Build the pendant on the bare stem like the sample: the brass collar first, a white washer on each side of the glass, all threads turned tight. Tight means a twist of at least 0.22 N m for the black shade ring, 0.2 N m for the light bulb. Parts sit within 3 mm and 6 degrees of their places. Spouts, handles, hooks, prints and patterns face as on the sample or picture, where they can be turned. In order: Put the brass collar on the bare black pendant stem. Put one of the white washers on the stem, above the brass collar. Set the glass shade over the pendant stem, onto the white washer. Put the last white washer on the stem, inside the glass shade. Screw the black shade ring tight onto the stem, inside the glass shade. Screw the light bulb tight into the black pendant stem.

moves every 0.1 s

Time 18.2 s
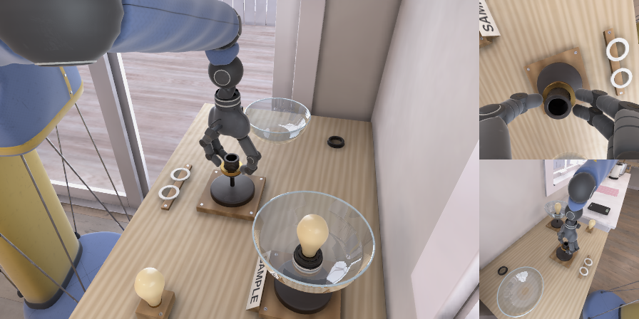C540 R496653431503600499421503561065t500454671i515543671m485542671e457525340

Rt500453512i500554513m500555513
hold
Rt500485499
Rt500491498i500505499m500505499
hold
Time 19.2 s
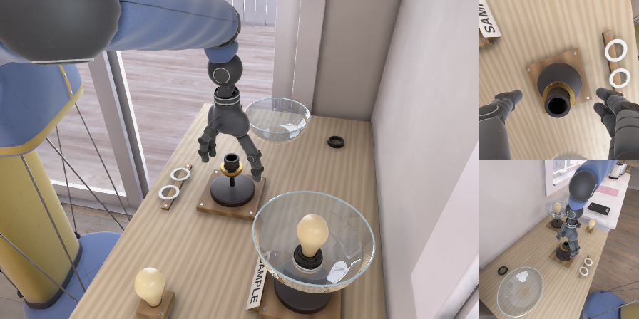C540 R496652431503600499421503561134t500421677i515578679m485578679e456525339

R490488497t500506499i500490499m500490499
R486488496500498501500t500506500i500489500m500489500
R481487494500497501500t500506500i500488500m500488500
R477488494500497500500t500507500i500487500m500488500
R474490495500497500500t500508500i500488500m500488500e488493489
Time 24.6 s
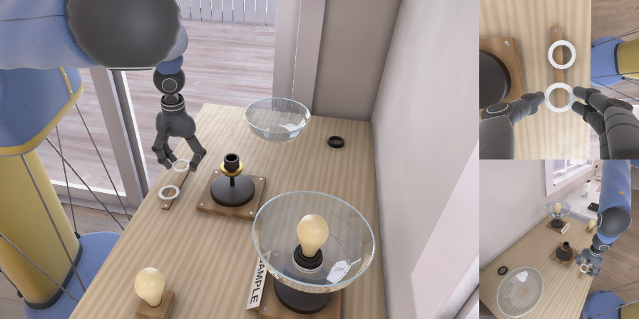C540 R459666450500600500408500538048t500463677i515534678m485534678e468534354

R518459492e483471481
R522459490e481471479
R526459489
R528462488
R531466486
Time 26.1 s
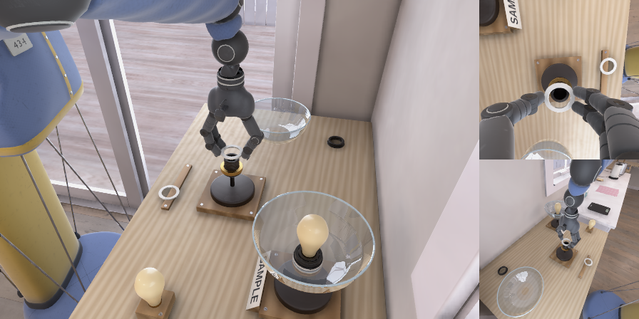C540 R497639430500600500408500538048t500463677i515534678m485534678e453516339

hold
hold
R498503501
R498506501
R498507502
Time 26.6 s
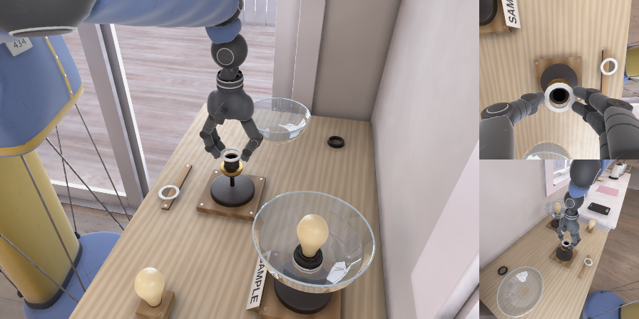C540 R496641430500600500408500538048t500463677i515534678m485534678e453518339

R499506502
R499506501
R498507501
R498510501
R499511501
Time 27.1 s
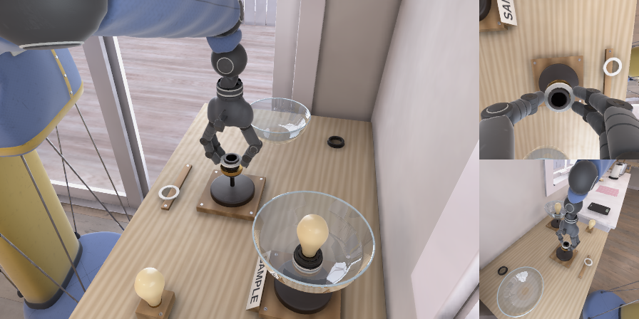C540 R496646430500600500408500538048t500463677i515534678m485534678e455521339

R499510501
R499508502
hold
R499500501
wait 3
Rt500504499i500497499m500497499
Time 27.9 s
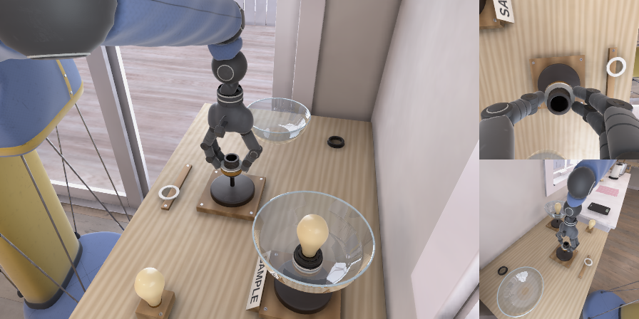C540 R496650430500600500408500538049t500462677i515534678m485534678e456523339

Rt500499500i500499500m500499500
Rt500498500i500502500m500502500
Rt500497500i500503500m500503500
Rt500497500i500504500m500504500
Rt500498500
Ri500503500m500502500
hold
Ri500501500
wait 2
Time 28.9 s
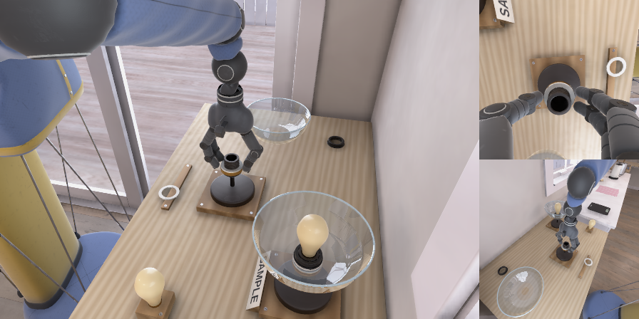C540 R496650430500600500408500538057t500459677i515539678m485539678e456523339

R499493501t500496500i500504500m500505500
R499487501e496492498
R499478501e494487498
R499470502t500501500i500500499m500500501e493485498
R501471505500498498500i500499500m500499500e494485500
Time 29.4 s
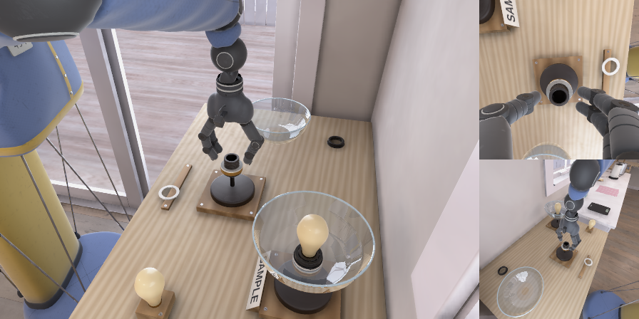C540 R496641430500600500407500538064t500456677i515542678m485543678e453518339

R502478509500495496500
R504484515500491494500
R506490520500488491500
R507494521500486489500
R506496519500486488500
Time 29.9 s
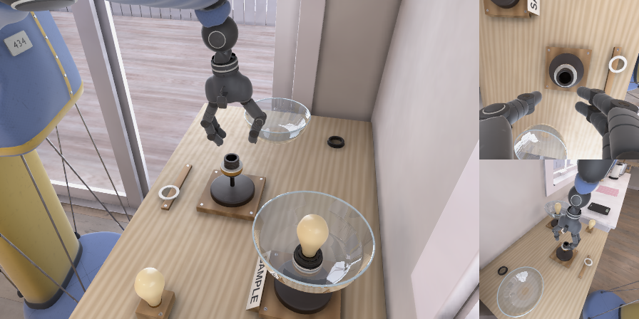C540 R500634438514599501403513521062t500457677i515542678m485542678e453512343

R506497519499486488500
R507498519498486489500e505497510
R508500520498487489500e506498512
R508500521498487488500
R508501522497487488500
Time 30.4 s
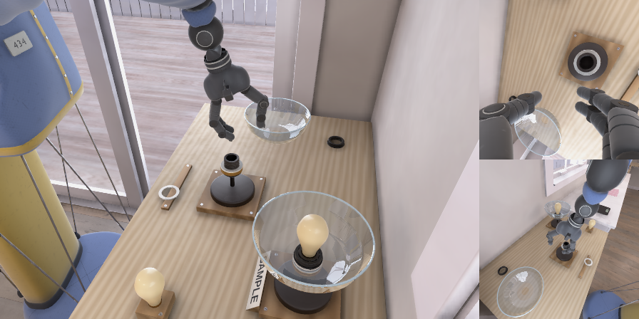C540 R505633448534594503406534495062t500457677i515541678m485542678e457510349

R508502521496487488500
R509502521496487488500
R509502521495488488500
R509503521495488488500e511502522
R509504522494488487500e512504522
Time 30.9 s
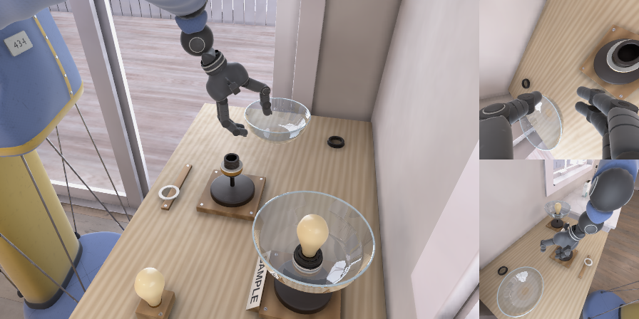C540 R512635459553585505420552469062t500457677i515541678m485542678e463511361

R509504521494489487500e512506523
R508505520493489488500
R508505520493489488500
R508505520492490487500
R508506519492490487500
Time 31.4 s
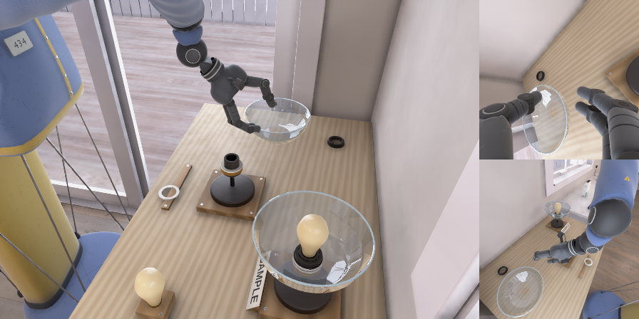C540 R518638470569572506442561446062t500457677i515541678m485542678e471513376

R508506519491490487500
R507507516491491487500
R506508515491492487500
R506510514490492488500e510511536
R505511514491493489500
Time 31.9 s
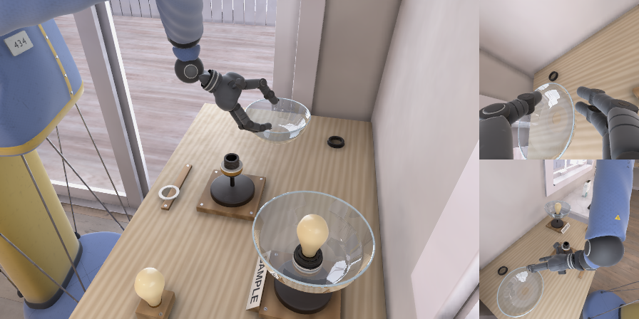C540 R523642478583555508467560427062t500457677i515541678m485542678e477518395

R502510510494496492500
R500509505496498495500
R499504502
R499501501
hold
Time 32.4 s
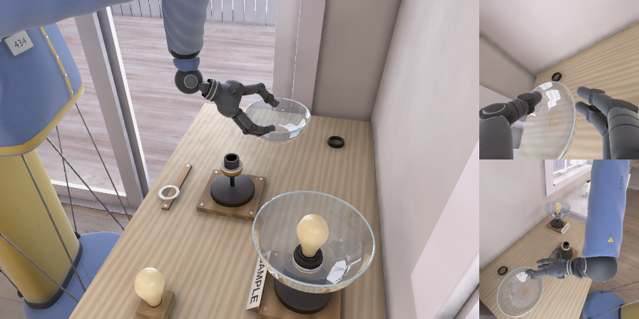C540 R524646481587549508475557422062t500457677i515541678m485542678e479522404

hold
hold
hold
R498503501t500504500i500496500m500496500
R498509500t500512500i500488500m500488500
R499516500t500512500i500488500m500488500
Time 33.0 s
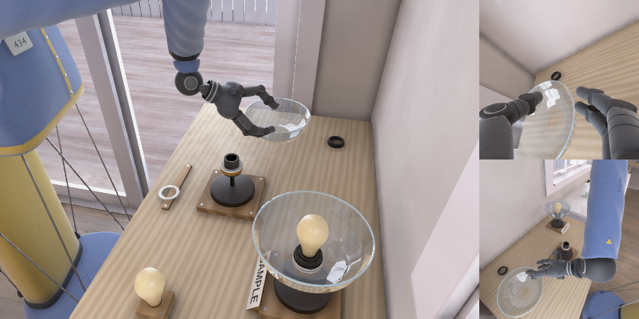C540 R524648481587549508475557422054t500461677i515538678m485538678e480524404

R499521500t500503499i500498499m500498499
R498522501t500510497i500492498m500492498
R497520501t500503500i500498500m500498500e505526491
R498517501t500511498i500491499m500491499e504530481
R498516501t500500501i500499501m500500501e503526485
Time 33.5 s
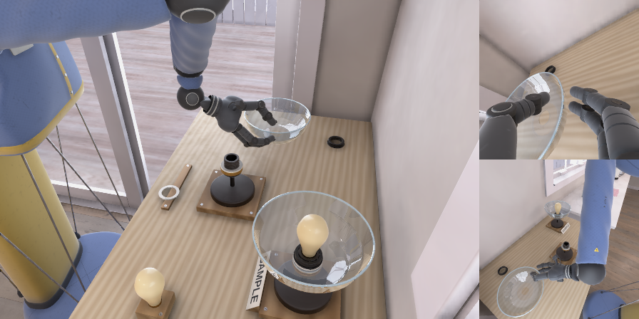C540 R524659480587549508475557422034t500472676i515529677m485529677e483537401

R498513501t500503501i500496501m500497501
R498509502t500502502i500497501m500497501
R498504502t500503501i500496500
Rt500505500i500495500m500495500
R498499501t500506500i500495500m500495500
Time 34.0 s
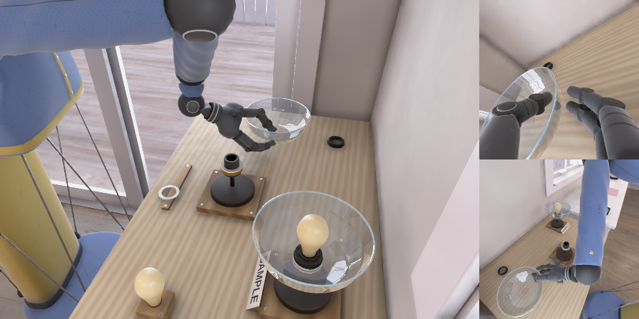C540 R524665480587549508475557422025t500476677i515523678m485524678e483543401

Ri500495500m500495500
Rt500505500i500495500m500495500
Rt500505500i500495500m500495500
Rt500505500i500495500m500495500
Rt500505500i500495500m500495500
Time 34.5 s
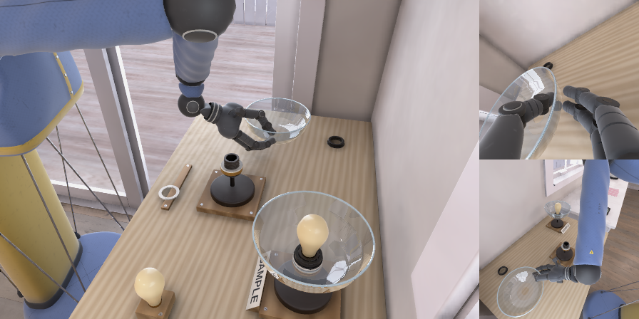C540 R524665480587549508475557422008t500485677i515516678m485516678e483543401

Rt500505500i500495500m500495500
Rt500500499i500495500m500500499
Ri500495500m500500499
Rt500505498i500498499m500495498
Rt500514494i500493496m500488496
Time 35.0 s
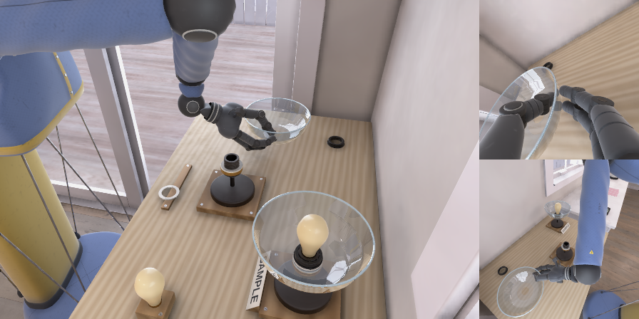C540 R524665480587549508475557422004t500486676i515509678m485516678e483543401

Rt500522491i500488494m500483494
Rt500523489i500487493m500481492
Rm500480492
hold
Rt500520490i500489495
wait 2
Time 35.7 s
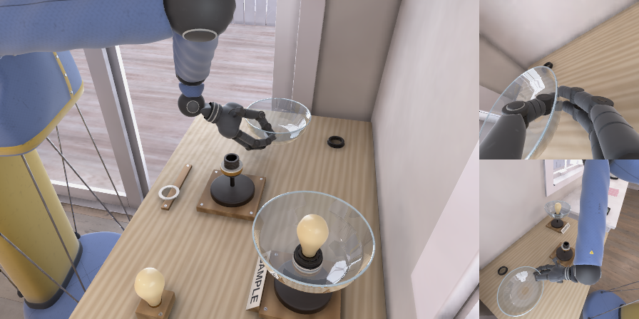C540 R524665480587549508475557422000t500490676i515506676m485515678e483542401

R498494501
R498488501
R499482500
R498479498501499500500
R496474489501497501500
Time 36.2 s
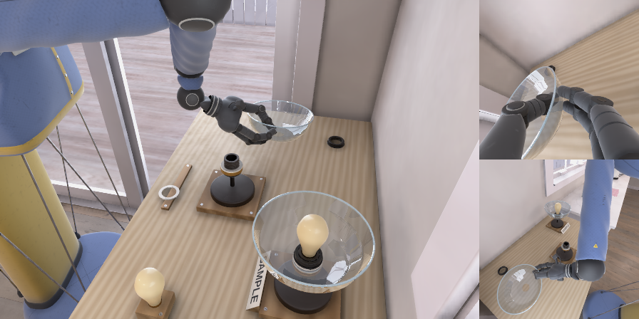C540 R524658479586550509475556421000t500489677i515506676m485516678e482537398

R494471479501495502500e483456453
R492473475502493502500e477455442
R492477476502491503500e472459436
R493478475502490503500e468466431
R493477473503489503500e463476425
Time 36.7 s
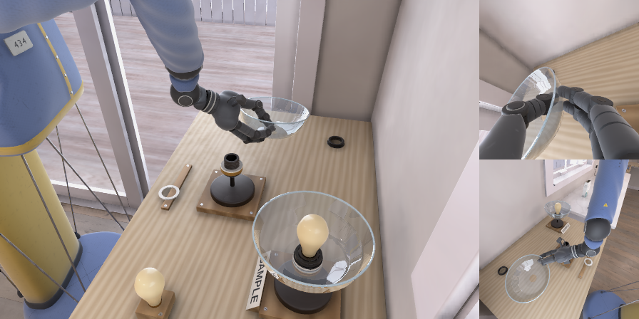C540 R521647467582554519483555418000t500489677i515505676m485516678e470516372

R492476470504488503500e457485418
R492475468504488503500e454487422
R493474468504488502500e452493425
R493476469504488501500e450503426
R493478469505488501500e448512429
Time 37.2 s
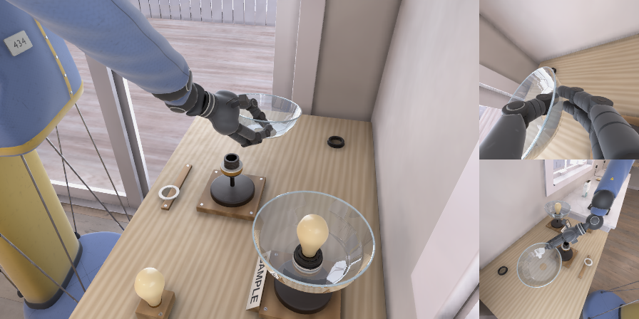C540 R517635448572557539499557418000t500489677i515505676m485516678e446506337

R493479469505488500500e446519430
R493480468505489500500e444525433
R493481467505489500500e442528437
R493480466505488499500e441529444
R493481465506488499500e440531448
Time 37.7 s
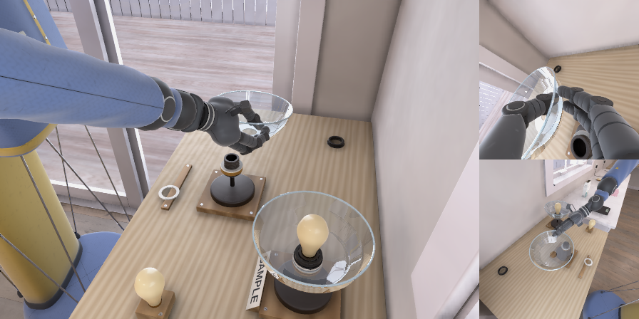C540 R513625430562554556516561423000t500489677i515505676m485516678e417515306

R492483463506488499500e441535454
R492484460507487498500e441537459
R492487459508486497500e444541464
R492493462508487497500e453547471
R494499471507490498500e466543479
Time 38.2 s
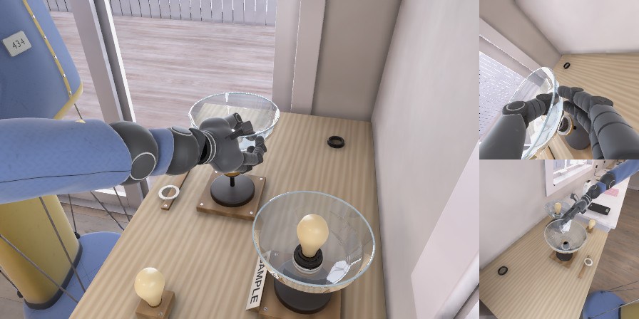C540 R508620410549545574536567435000t500489677i515505676m485517678e387533286

R496503482505494499500t500522489i500491496m500478491e481532489
R498504493503497499500e493518496
R499501499502499500500e497510498
hold
R498498501
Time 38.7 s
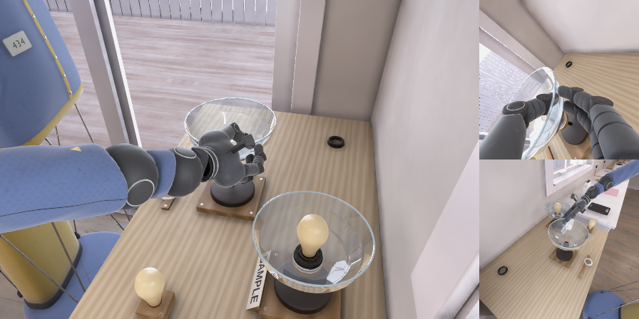C540 R507622406546543577540568438000t500489677i515505676m485517678e382541283

R498498501502500501500
hold
R499497501502500501500
hold
R499497501502500501500
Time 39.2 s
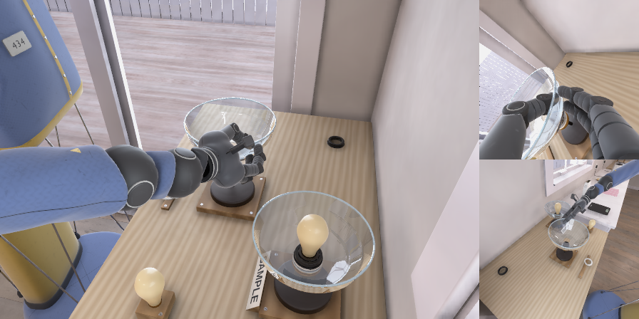C540 R507622406546543578540568439000t500489677i515505676m485517678e382542283

R499499501
R499503501502500501500
R500506501503500502500e500511498
R500508501e499514497
R499510500e501513499
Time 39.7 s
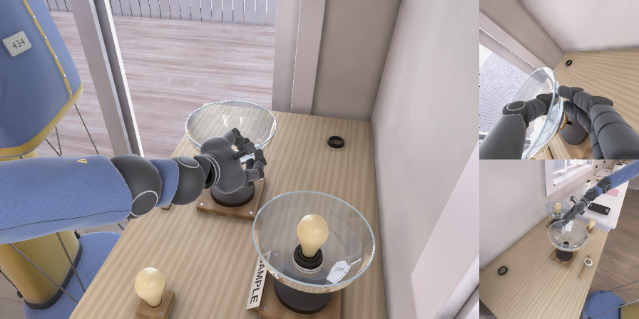C540 R508626406546542579539570440000t500489677i515505676m485517678e383545283

R499509501502500502500e500512498
R499508502e500512498
R499507501e499511498
R499506501e500510499
R498506501e498511498
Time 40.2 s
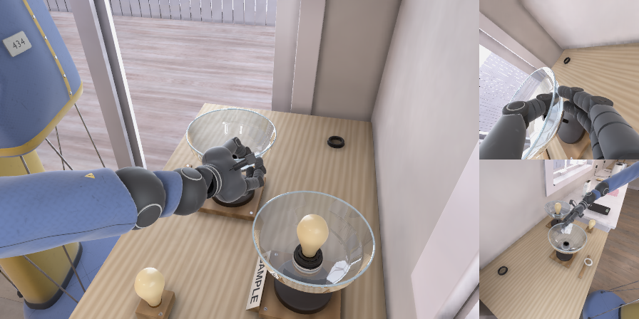C540 R508632406545542579539570440000t500489677i515505676m485517678e384550283

R499506501e500510499
R499507501e500510499
R499506502
R499506501502501501500e499510499
R499503501e498510499
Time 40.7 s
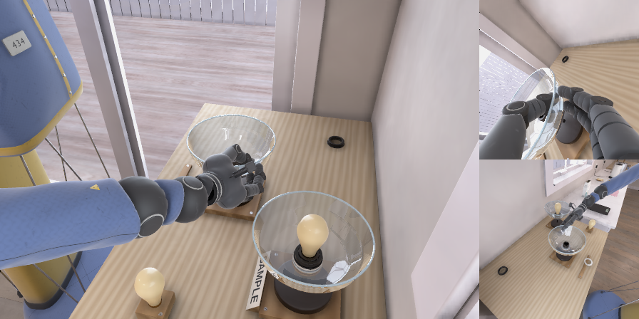C540 R508636406546542579538571440000t500489677i515505676m485517678e384554283

R498501501e498507499
hold
Rm500476490
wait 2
R499498501500500500500t500512494i500495498m500487495
Rt500501500i500499500m500499500
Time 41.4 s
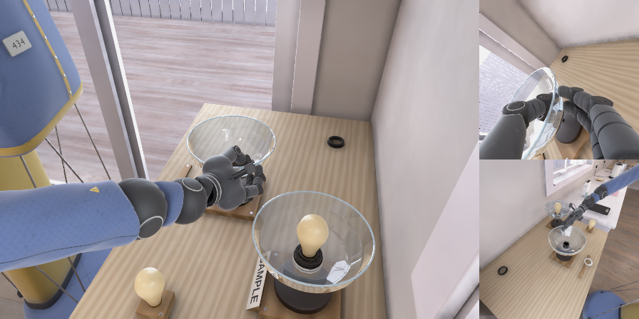C540 R508637406546542578538570440000t500489677i515505676m485517678e384555282

R499498502501500500500t500499500i500501500m500501500
Rt500498500i500503500m500502500
Rt500497499i500504500m500503500
Rt500492499i500510500m500506499
R499499501t500491499i500511501m500507499
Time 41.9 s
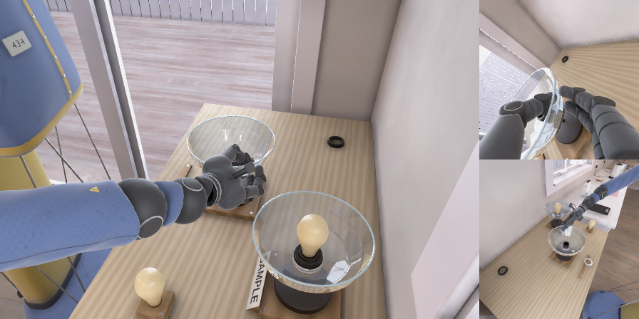C540 R508637406546542579539570440007t500485677i515509676m485520679e384555282

Rt500494500i500509502m500503500
Ri500506502m500498500
Rm500495500
hold
hold
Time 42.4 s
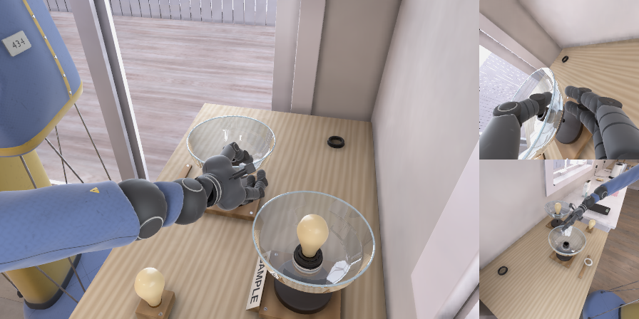C540 R508637406546542579538570440020t500478677i515519678m485521678e384555282

R499493501t500497500i500504500m500503500
R499487501t500488500i500513500m500512500e493505498
R499482501t500483500i500518500m500517500e491505497
R499479501t500498500i500503500m500504500e491503497
R499477501t500496500i500505500m500505500e493497498
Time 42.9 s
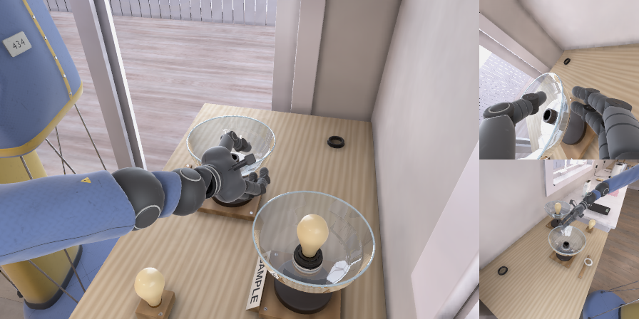C540 R508630406546542579538570440045t500465677i515533678m485533678e381556281

R497479500t500490500i500510500m500510500
R491483496497499500500t500486500i500514500m500513500
R483488490494498500500t500489500
R474492486489497499500
R465496486485495499500
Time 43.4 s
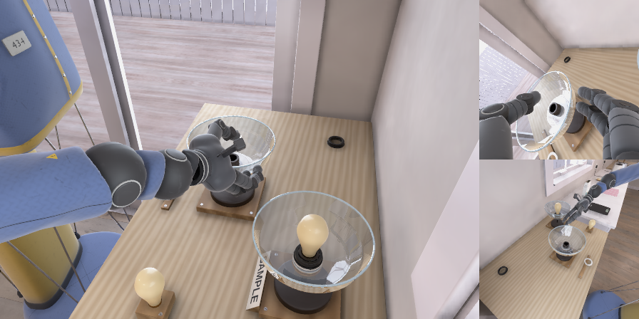C540 R501623402544548576540565435067t500454677i515544678m485544678e372554279

R461498490483494500500
R460499496483494501500
R460501503483493501500
R460504507483492501500e499491500
R461509511482492501500e509486502
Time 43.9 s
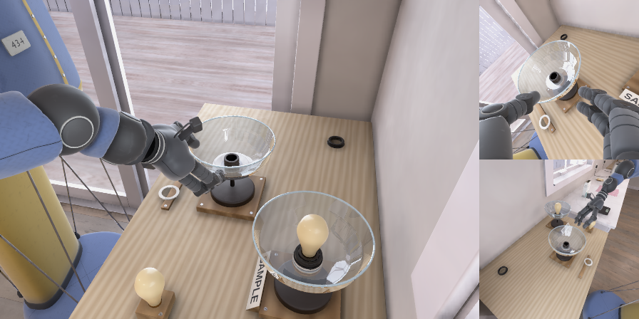C540 R481624400537568564547545424068t500454677i515544678m485544678e364552278

R464512514482492502500
R468517517483491503500
R472521520484491503500
R473524523483490503500e553474518
R475525524484490503500e559473524
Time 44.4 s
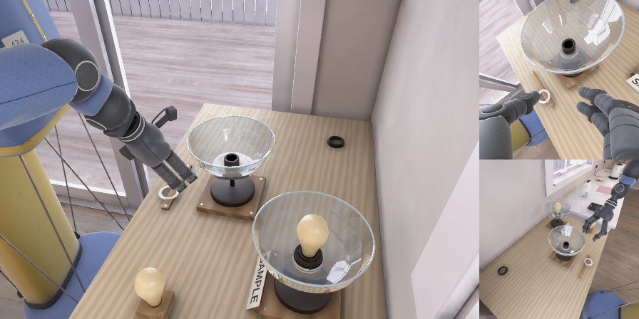C540 R462635409525587542559521422068t500454677i515544678m485544678e384541284

R478525524485491504500
R479526523486492504500e565490532
R483525523487492504500e565505534
R484526524487491504500e568514540
R489526524487490505500e568521545
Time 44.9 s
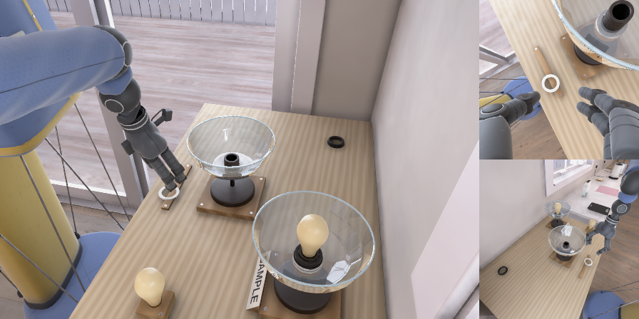C540 R452651421512597521570507429068t500454677i515544678m485544678e423537303

R494525524487491505500e565525549
R497525523488491505500e559520553
R500525521489492505500e551500555
R501523515491494504500e538488548
R501517509495497502500e520494527
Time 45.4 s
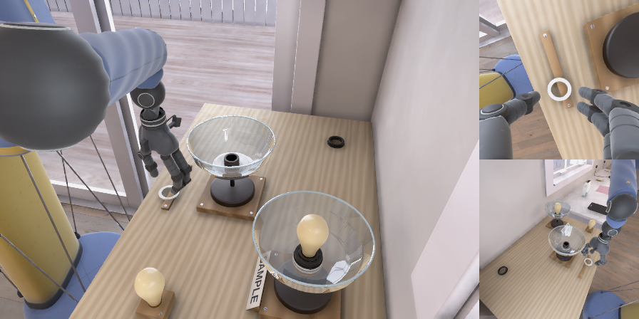C540 R451665432501600502580501440068t500454677i515544678m485544678e454541331

R500510503
R499504500500499500500
hold
hold
hold
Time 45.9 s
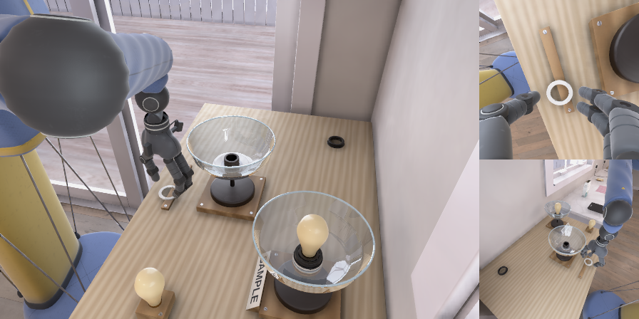C540 R452668432500600500581500442068t500454677i515544678m485544678e457541334

hold
hold
hold
R499504500
R499509499
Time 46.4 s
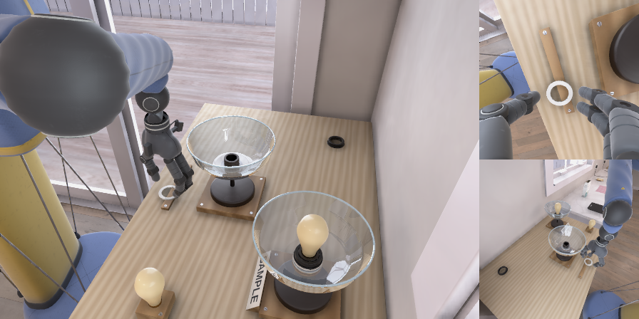C540 R452669432500600500581500442068t500454677i515544678m485544678e457542334

R499511499
R499512500t500504500i500496500m500496500
R498511501t500505500i500495500m500495500
R498508501t500505500i500495500m500495500
R499504501t500505500i500495500m500495500
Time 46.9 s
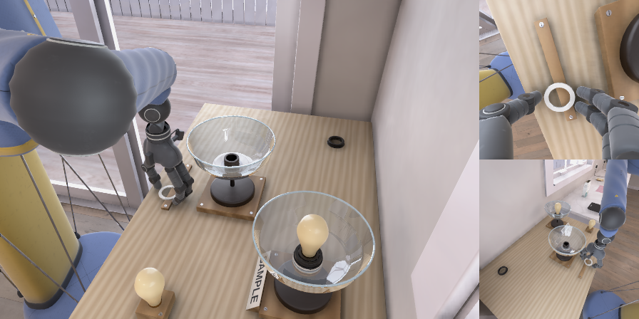C540 R452675432500600500581501442061t500457677i515541678m485541678e457547334

R499501501t500506500i500495500m500495500
Ri500495500m500495500
Rt500506500i500495500m500495500
Rt500506500i500495500m500495500
Rt500501500i500495500m500499500
Rt500503499i500498500m500498500
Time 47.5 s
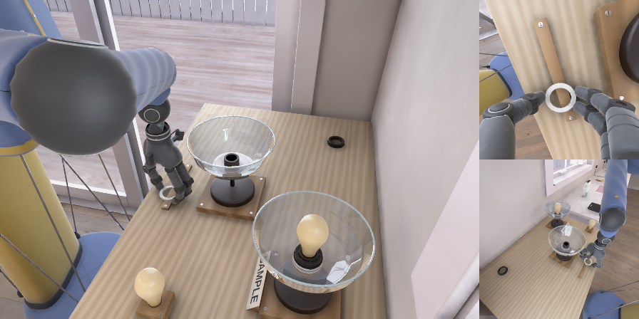C540 R452676432500600500581500442050t500464677i515537678m485537678e458547334

Rt500506498i500496499m500496499
Rt500509498i500494499m500493499
hold
R498500501t500508498i500493499
R498496501
R498491501m500493499
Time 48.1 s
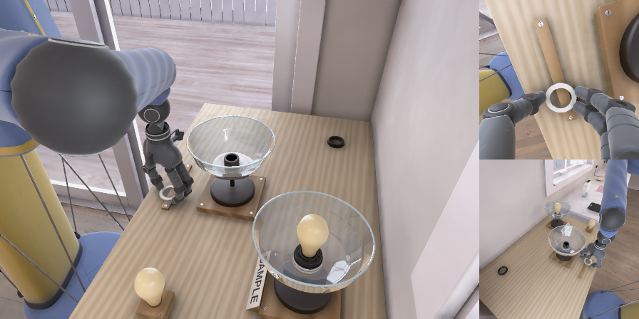C540 R452675432500600500581500442048t500466677i515537678m485537678e457547334

R498483500
R497476500e492481493
R493466500e490473493
R490457499e487468492
R488451498e483465489
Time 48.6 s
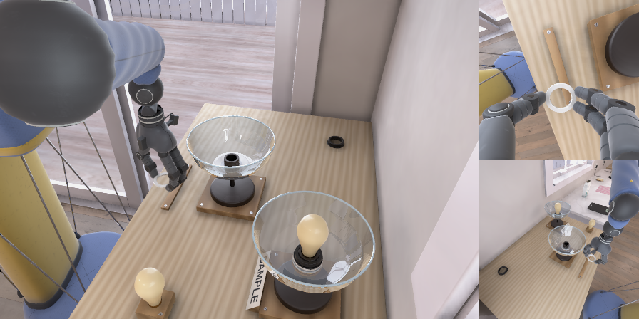C540 R450663431500600501581500442048t500465677i515537678m485537678e453535332

R489450497e480464488
R494449497e478465489
R501449497e475463489
R510450498e475465489
R519453499e477471490
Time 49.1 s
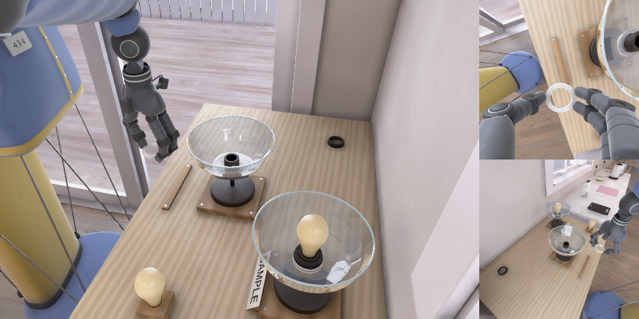C540 R448633429500600501581500442048t500465677i515537678m485537678e442514327

R530460501
R539470502e490478504
R546482503e496476511
R549492505e501477517
R549504505e508486521
